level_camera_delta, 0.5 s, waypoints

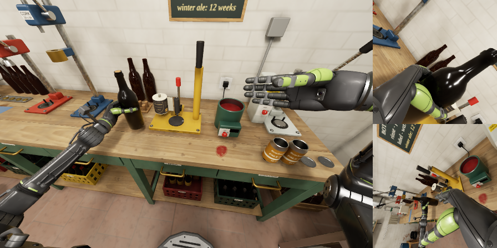R 155 106 245, -100 4 7, 8 41 91, 96, tips 15 -12 123, 21 106 124, 4 106 125, -13 107 122, -28 104 102. L -275 334 522, 77 0 64, 64 0 -77, 80, tips 12 6 124, 19 -89 125, 3 -89 125, -14 -91 121, -29 -90 108. Camera 513, 0 67 75, 100 0 0

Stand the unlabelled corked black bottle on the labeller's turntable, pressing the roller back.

R502500499500500500500 L575487485500461500485t505454500i501526497m501515498r501509500l501504501
